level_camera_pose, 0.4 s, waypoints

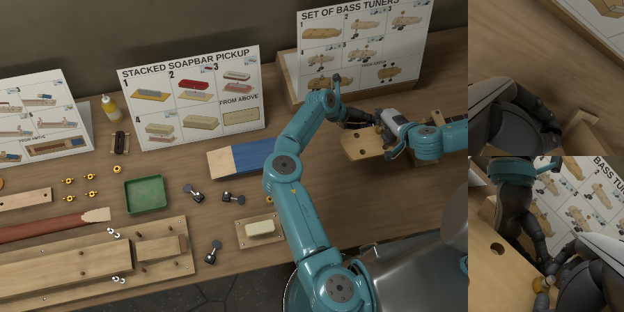R 435 1121 519, -3 99 11, -23 -11 97, 14, tips 15 27 106, 18 68 108, 6 44 67. L 420 1141 562, 99 12 -5, 12 -99 0, 0, tips 15 -39 124, 23 -54 125, 6 -53 126. Base. Camera 1273, 0 93 36, 100 0 0
R609780380497599511477489597014t500500500i500500500m500500500 L605785391599512495512401500000t500500500i500500500m500500500 B500500500

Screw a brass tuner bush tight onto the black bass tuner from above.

R609775380497599511476488596023t502492501i500501500m500499507 L605785391599512494512401501002t500501500i500498500m500498500
